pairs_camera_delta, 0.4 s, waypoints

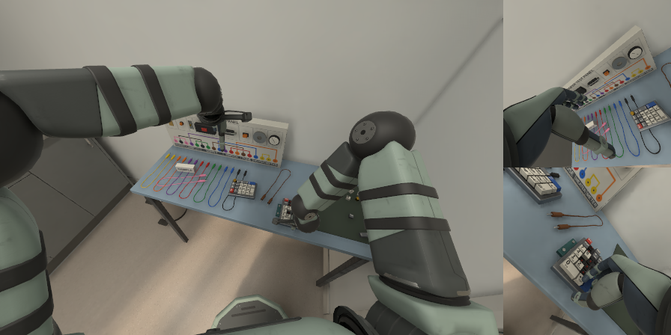R 166 222 668, -5 76 65, 30 -61 73, 13, tips 12 20 105, 13 55 105, 6 36 62, -8 34 55. L -93 -93 530, 0 68 73, 13 73 -68, 81, tips 13 10 103, 18 -89 104, 3 -89 105, -11 -90 102. Base. Camera 686, 0 -68 -73

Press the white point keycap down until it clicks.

R: position x=-1 y=+13 z=+10 rotation rx=-1.0 ry=-0.2 rz=+0.1 grip=+3 thumb thumb_x=+0 thumb_y=+0 thumb_z=+0 index index_x=-1 index_y=+7 index_z=+2 middle middle_x=+0 middle_y=+0 middle_z=-1 ring ring_x=+0 ring_y=+0 ring_z=-1 | L: position x=+0 y=-1 z=+1 | base forward=+0 left=+0 turn_left=+0.0
